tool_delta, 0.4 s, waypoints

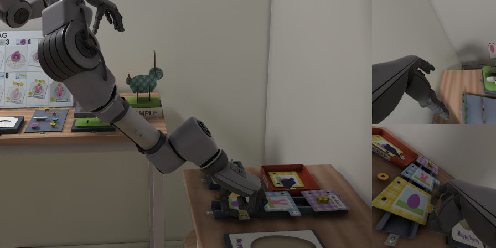R 131 592 1158, 6 100 0, 100 -6 -7, 10, tips 16 28 108, 22 61 110, 5 44 69, -11 41 61, -27 38 55. L -286 327 2130, 0 100 0, -73 0 -68, 96, tips 15 12 123, 26 -105 124, 5 -106 125, -16 -106 122, -40 -102 103. Base. Camera 609, 0 31 95, 100 0 0

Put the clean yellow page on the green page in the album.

R502502475500500500496t500502499i500497498m500500500r500500500l500500500 L500500500 B500500500
